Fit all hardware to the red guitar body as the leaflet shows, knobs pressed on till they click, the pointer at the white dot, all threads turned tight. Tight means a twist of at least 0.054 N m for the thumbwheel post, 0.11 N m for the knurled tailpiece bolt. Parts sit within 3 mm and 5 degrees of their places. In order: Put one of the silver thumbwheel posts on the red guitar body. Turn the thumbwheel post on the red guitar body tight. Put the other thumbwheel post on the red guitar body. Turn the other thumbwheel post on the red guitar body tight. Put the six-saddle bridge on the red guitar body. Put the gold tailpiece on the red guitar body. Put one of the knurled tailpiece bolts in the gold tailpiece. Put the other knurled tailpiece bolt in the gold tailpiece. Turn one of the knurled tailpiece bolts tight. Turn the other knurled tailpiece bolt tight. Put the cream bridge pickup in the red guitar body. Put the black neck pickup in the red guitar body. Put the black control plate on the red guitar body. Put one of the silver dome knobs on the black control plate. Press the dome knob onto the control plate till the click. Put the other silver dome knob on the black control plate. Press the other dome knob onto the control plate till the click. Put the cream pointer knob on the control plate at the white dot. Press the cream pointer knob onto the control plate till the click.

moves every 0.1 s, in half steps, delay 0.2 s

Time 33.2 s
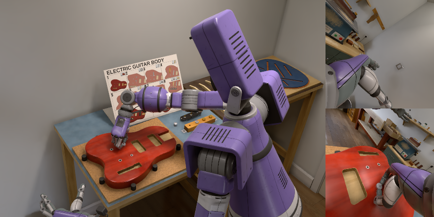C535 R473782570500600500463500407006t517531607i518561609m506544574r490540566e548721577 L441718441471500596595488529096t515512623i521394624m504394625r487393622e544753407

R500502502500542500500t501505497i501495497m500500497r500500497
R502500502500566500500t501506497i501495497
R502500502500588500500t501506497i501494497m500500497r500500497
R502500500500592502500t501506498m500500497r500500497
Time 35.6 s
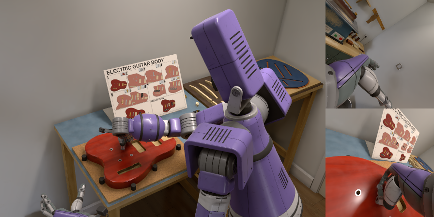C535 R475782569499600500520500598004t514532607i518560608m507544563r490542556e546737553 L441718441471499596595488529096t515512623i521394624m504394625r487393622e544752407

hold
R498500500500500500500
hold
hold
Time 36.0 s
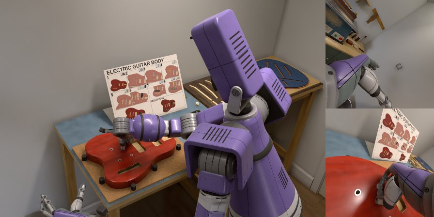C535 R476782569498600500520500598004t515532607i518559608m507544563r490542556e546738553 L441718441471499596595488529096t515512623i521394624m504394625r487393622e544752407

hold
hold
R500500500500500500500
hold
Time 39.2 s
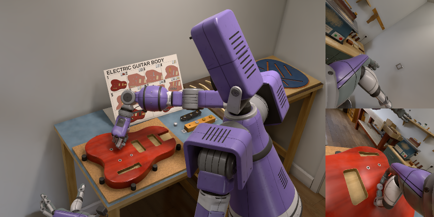C535 R473782570499600500463500407011t517528606i518565608m506543571r490541563e549720578 L441718441471500596595488529096t515512623i521394624m504394625r487393622e544753407

hold
Ri500495500
R500500500500502500500t500499499i499499499
R500502500500514500500t500501498i500497498m500500499r500500499
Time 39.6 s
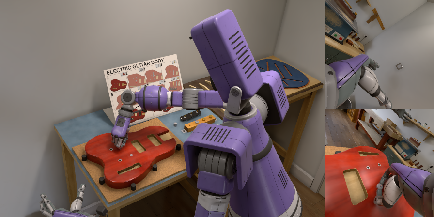C535 R473782570500600500463500407006t517531607i518562609m506543574r490540566e549720578 L441718441471500596595488529096t515512623i521394624m504394625r487393622e544752407

R500502500500532500500t501504497i501495496m500500497r500500497
R500500502500556500500t501506497i501494497
R502500504500580500500t501506498i501494498m500500497r500500497e576524545
R502500502498590500500m500500497r500500497
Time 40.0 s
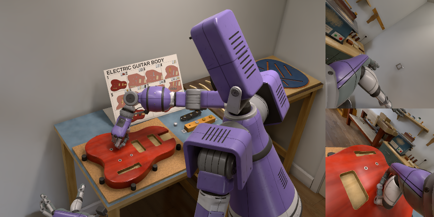C535 R473782570500600501442501419005t518532606i518561607m507543572r490540564e556724583 L441718441471500596595488529096t515512623i521394624m504394625r487393622e544753407

R502500500498590502500m500500497e559524523
R502502498500588502500m500500497r500500497
R502502498500592500500
R500502498498594500500i501494497m500500497r500501497
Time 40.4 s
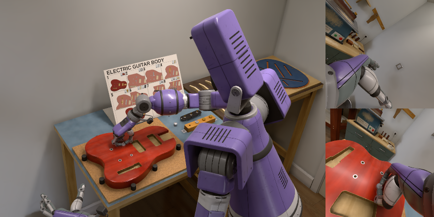C535 R474782571500600501404500473005t517532606i518560608m507543568r490540561e569729589 L441718441471500596595488529096t515512623i521394624m504394625r487393622e544752407

R500502498500594502500
R498500498500598500500m500500497r500501498
R498500498500598500500
R498500498502600500500m500501498r500501499
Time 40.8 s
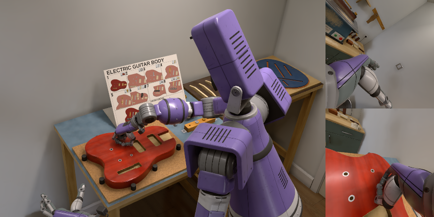C535 R475782570500600499413500550005t517532606i518560608m507544565r490541557e569737582 L441718441471500596595488529096t515512623i521394624m504394625r487393622e544752407

R496502498502600498500
R496500498500600498500e429500423
R496500498500600498500m500501499r500501499
R496500498500592498500
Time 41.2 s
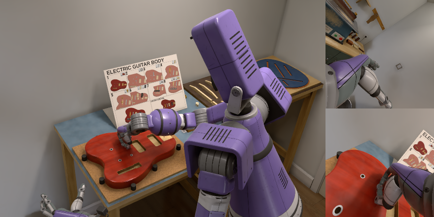C535 R475782570498600499470500595006t516532607i518560608m507544563r490542557e558741567 L441718441471499596595488529096t515512623i521394624m504394625r487393622e544752407

R496500500502574496500
R496500500502552496500
R498500500500526498500
hold
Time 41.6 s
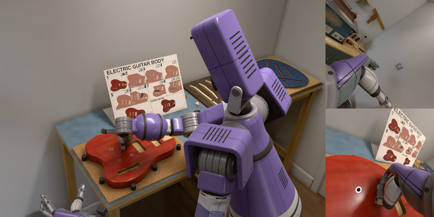C535 R475782569499600500518500598006t516532607i518561608m507545562r490543556e546737554 L441718441471500596595488529096t515512623i521394624m504394625r487393622e544752407

R498500502500502498500
hold
hold
R500500500500500500500
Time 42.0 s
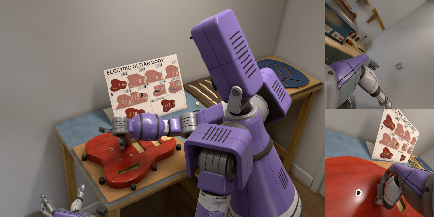C535 R475782569499600500520500598006t516532606i518561608m507545562r490543556e545736553 L441718441471499596595488529096t515512623i521394624m504394625r487393622e544752407

hold
hold
hold
R496500502498498496500t502504498i501495498
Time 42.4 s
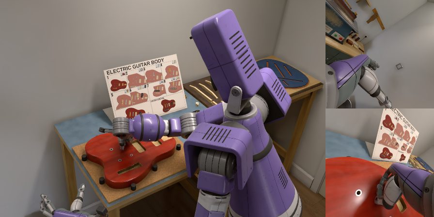C535 R475782569498600501520500598006t516532606i518561608m507545562r490543556e546737553 L441718441471499596595488529096t515512623i521394624m504394625r487393622e544752407

R496500502498494496500t500501499i500498499e494490510
R496500504498478498500t500499500i500501500
R496500504500458498500t500498500i500501500e526508541
R498502504500430496500t501498500i500502500
R500502504500408496500t501497500i500503500
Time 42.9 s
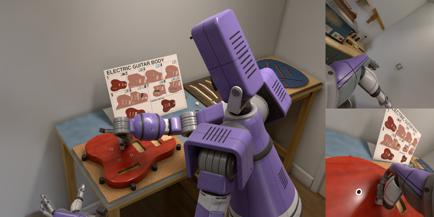C535 R474782570498600500508500600008t515531607i518562608m507545562r490543556e548737558 L441718441471499596595488529096t515512623i521394624m504394625r487393622e544752407

R502502504500400498500
R502502504500400498500
R502504502498400498500t499499499
R500502502498396498500t499500499
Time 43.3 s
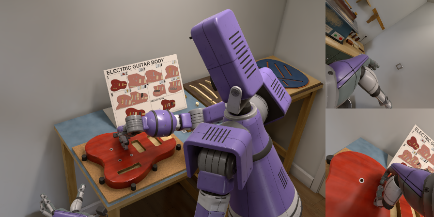C535 R474782570499600501438499578013t517527607i518565608m507545562r490543556e562739573 L441718441471499596595488529096t515512623i521394624m504394625r487393622e544752407

R498500502500398498500
R498500502500400500500t500502500m500499502r500499502
R500502502498404500500t501502500m500498507r500499505
R498500502498408500500m500498507r500499505
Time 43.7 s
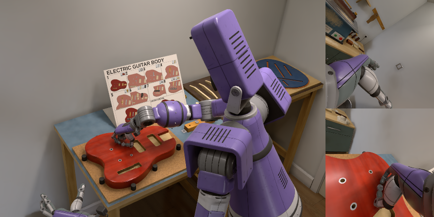C535 R474782570500600501402500522013t516527606i518565608m507545562r490543556e571733586 L441718441471500596595488529096t515512623i521394624m504394625r487393622e544752407

R498500502498410500500m500500506r500499505
R498500502500410500500r500499503
R496500500500410500500
R496500498498404498500i499501500
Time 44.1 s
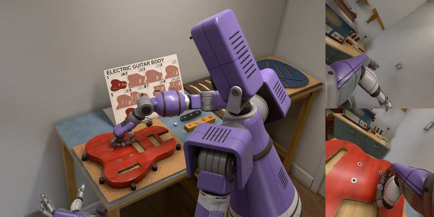C535 R473782570500600501411500455010t517529606i518565608m507544570r490541562e566726588 L441718441471500596595488529096t515512623i521394624m504394625r487393622e544752407

R498498496498414500500
R500498496500442500500
R502500500500468500500m500500501r500500501
R502500500
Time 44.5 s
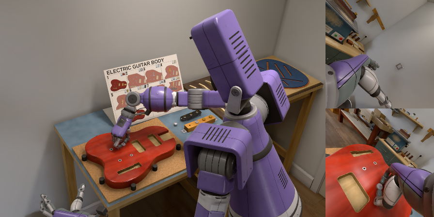C535 R473782570499600500458500409011t517529606i517565608m507544571r490541563e551721580 L441718441471500596595488529096t515512623i521394624m504394625r487393622e544752407

Rm500500502r500500502
hold
Rm500500502r500500502
Rt501505500i501495500
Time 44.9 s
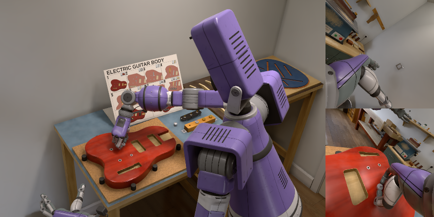C535 R473782570499600500463499407011t517529606i517566608m507544573r490541565e549720578 L441718441471500596595488529096t515512623i521394624m504394625r487393622e544752407

hold
R500500500500502500500i501495500
Rt500498500i500499499
R500500500500512500500t500501499i500497498
R500500500500532500500t501504498i501495497m500500497r500500497
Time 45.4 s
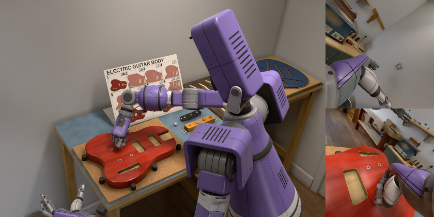C535 R473782570499600500462499407007t517531607i518562609m507544574r490541566e549720579 L441718441471500596595488529096t515512623i521394624m504394625r487393622e544752407

R502500502500556500500t501506497i501495497
R502502502500578500500i501495498m500500497r500500497e574522545
R502502502500592500500t501506497i501494498m500500497r500500497
R502500500500590500500t501506498m500500497e559522525
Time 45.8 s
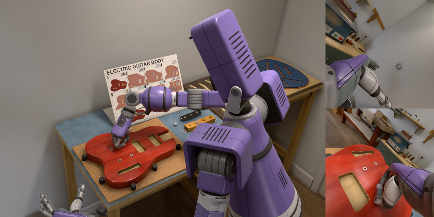C535 R473782570500600500429500429006t517532606i518561607m507544571r490541563e561724586 L441718441471500596595488529096t515512623i521394624m504394625r487393622e544752407

R502500500498590502500m500500497r500500497
R502502498498588502500m500500497r500500497
R502502498500590500500
R500502498500592500500m500500497r500501497
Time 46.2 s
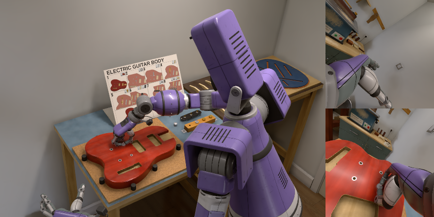C535 R474782570500600500402500481005t517532606i518561608m507544568r490541560e571730589 L441718441471500596595488529096t515512623i521394624m504394625r487393622e544752407

R500502498502596500500
R500500498502600500500
R498500498502600500500m500501498r500501499
R498500498502600500500
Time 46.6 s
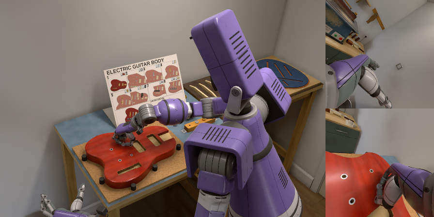C535 R475782570500600499413500549005t517532606i518560608m507544564r490542557e568738580 L441718441471500596595488529096t515512623i521394624m504394625r487393622e544752407

R498500498500598498500e433502425
R496500498500598498500
R496500498502592498500
R498500498502578498500
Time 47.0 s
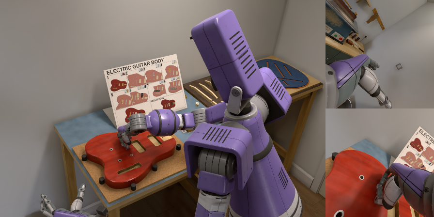C535 R475782570499600499477501597006t516532607i518560608m507545563r490543556e555740564 L441718441471499596595488529096t515512623i521394624m504394625r487393622e544752407

R498500500502554498500
R496500500500526498500
R496500500500508498500
hold
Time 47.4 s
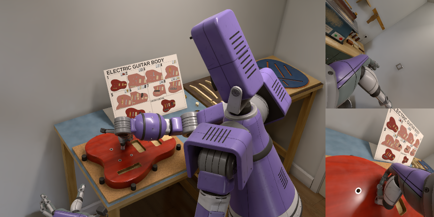C535 R475782569499600500519500598006t516532607i518561608m507545563r490543556e546736554 L441718441471500596595488529096t515512623i521394624m504394625r487393622e544752407

hold
R498500500500500500500
hold
hold
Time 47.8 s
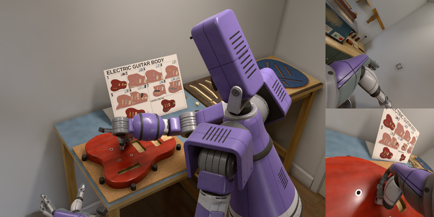C535 R475782569498600500520500598006t516532607i518561608m507545563r490543556e546736554 L441718441471499596595488529096t515512623i521394624m504394625r487393622e544752407

Rt503506497
Rt503505497i501496498
Rt501502499i500498499
R496500502500496498500t500499500i500501500
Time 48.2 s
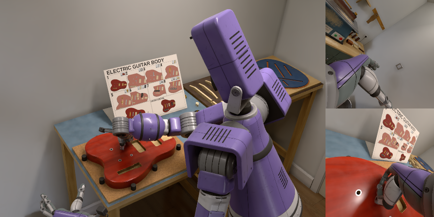C535 R475782569498600500520500598006t517532606i518561608m507545563r490543556e546736554 L441718441471499596595488529096t515512623i521394624m504394625r487393622e544752407

R496500504500478496500i500501500
R496500504500458498500t500497500i500502500
R498502504500432498500t500497500i500502500
R500502504500410498500t500497500
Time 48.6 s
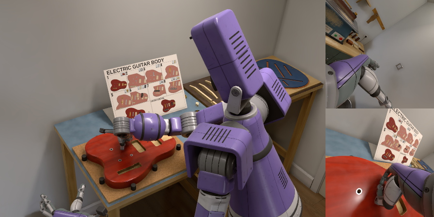C535 R474782570499600500498500600009t516530607i518563608m507545563r490543556e548738557 L441718441471499596595488529096t515512623i521394624m504394625r487393622e544752407

R502502502500402498500e569510579
R502502502500398500500
R500502502500400500500
R498502500500400498500
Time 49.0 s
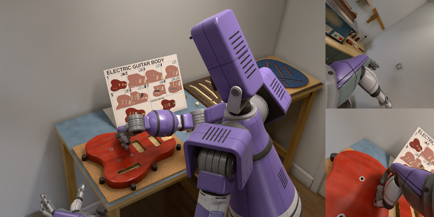C535 R474782570499600500438499579012t516527607i518564608m507545563r490543556e562740572 L441718441471499596595488529096t515512623i521394624m504394625r487393622e544752407

R498500500498398498500t500501500i500501500m500500501e537464566
R500500502498398500500m500499502r500499502
R500500502498402500500m500499503r500499503
R498500500498406500500t501501500m500499505r500499504
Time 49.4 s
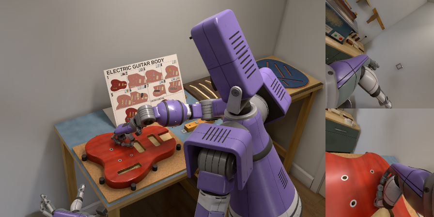C535 R474782570500600501400500506012t516528607i518565608m507544564r490542557e571734585 L441718441471500596595488529096t515512623i521394624m504394625r487393622e544752407

R496500500498410500500e475458515
R496500502500412500500i499501500r500499502
R498500502500410500500
R498500500498404500500
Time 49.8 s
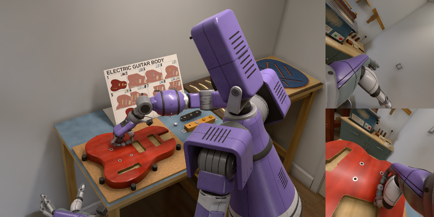C535 R473782570500600501414501450011t517529607i518565608m507544568r490541560e566725589 L441718441471500596595488529096t515512623i521394624m504394625r487393622e544752407

R498500498498416500500
R498498496500440500500
R500498498500464500500m500500501r500500501
R502500500500486500500m500500502r500500502
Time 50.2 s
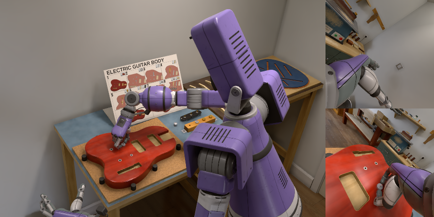C535 R473782570500600500457500410011t517529607i517566608m507544568r490541561e551721580 L441718441471500596595488529096t515512623i521394624m504394625r487393622e544752407

Ri500499500m500500504r500500504
Rm500500504
Rr500500503
Rt501505500i501495500m499500502
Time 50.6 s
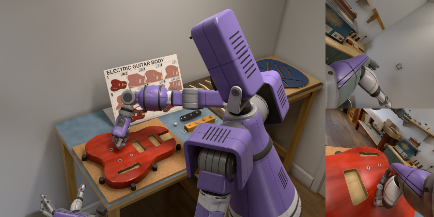C535 R473782570500600500463500407010t517529607i517565608m507544573r490540565e549720579 L441718441471500596595488529096t515512623i521394624m504394625r487393622e544752407

Ri501495500
Ri501495500m500500501
R500500500500502500500t500499499i500499499
R500500500500512500500t500501498i500497498m500500499r500500499
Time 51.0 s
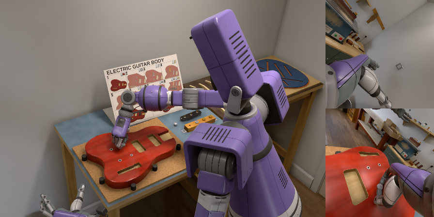C535 R473782570500600500463500407006t517531607i518562609m506544574r490540566e549720579 L441718441471500596595488529096t515512623i521394624m504394625r487393622e544752407

R500500500500530500500t501504497i501495497m500500497r500500497
R500500502500552500500t501506497i501494497
R500500502500574500500t501506497i501494497m500500497r500500497e572520547
R502500502500586500500m500500497r500500497
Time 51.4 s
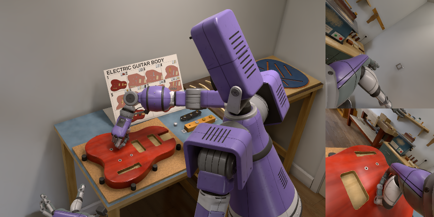C535 R473782570500600500443500418006t518531606i518561608m506544572r490541563e556723583 L441718441471500596595488529096t515512623i521394624m504394625r487393622e544752407

R502500502500588502500t500506498i501494498m500500497e561520527
R502500500498586502500m500500497r500500497
R502500500498588502500
R502500500500588500500m500500497r500501497
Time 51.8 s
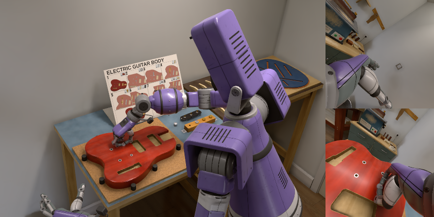C535 R474782570500600500405500468005t517532606i518561608m506544568r490541560e569727590 L441718441471499596595488529096t515512623i521394624m504394625r487393622e544752407

R500500500500590500500
R500500500500596500500m500500497r500501498
R500500500500598500500
R500500500500600500500m500501498r500501499
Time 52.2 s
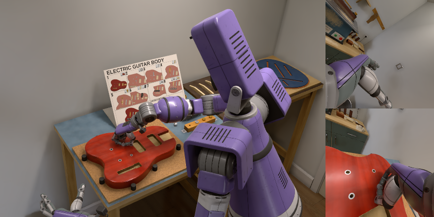C535 R474782570499600499410500544005t517532607i518561608m506544565r490542557e570734584 L441718441471500596595488529096t515512623i521394624m504394625r487393622e544752407

R500500498500598498500
R500500498502598498500e433506427
R498500498502598498500
R498500498500598498500
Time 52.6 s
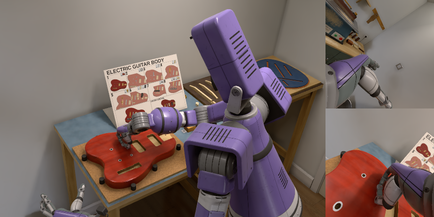C535 R475782570498600499455500589006t516532607i518560608m506545563r490542556e559739570 L441718441471500596595488529096t515512623i521394624m504394625r487393622e544752407

R500500498500582496500
R500500498500562496500
R500500500500536498500
R500500500500514498500
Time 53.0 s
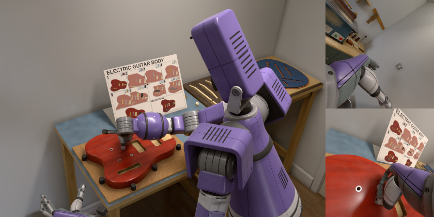C535 R475782569499600500513500599006t516532607i518560608m506545563r490543556e547736556 L441718441471500596595488529096t515512623i521394624m504394625r487393622e544752407

hold
Rt503506497r500501499
R500500500500500500500
hold
